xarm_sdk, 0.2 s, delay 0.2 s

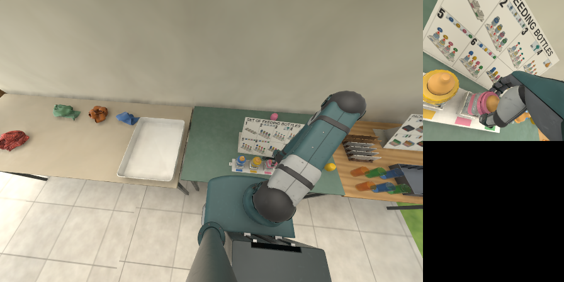R 361 -208 133, -20 -7 -98, 92 -36 -17, 52, tips 14 14 125, 24 81 125, 6 81 126. Base. Camera 4 178 1037, 46 4 -88, 9 -100 0
arm.set_servo_cartesian([361.3, -208.1, 132.5, -170.4, 8.0, 69.7])
arm.set_gripper_position(456)
arm.move_thumb(14.2, 14.1, 124.6)
arm.move_index(24.1, 80.8, 125.4)
arm.move_middle(6.0, 80.5, 125.7)
base.move(0.0, 0.0, 0.0)

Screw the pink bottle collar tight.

arm.set_servo_cartesian([359.3, -210.0, 131.3, -169.7, -15.9, 21.7])
arm.set_gripper_position(323)
arm.move_thumb(15.4, 16.5, 124.6)
arm.move_index(23.7, 79.4, 125.3)
arm.move_middle(6.0, 78.1, 124.7)
base.move(-0.1, 0.0, 0.0)
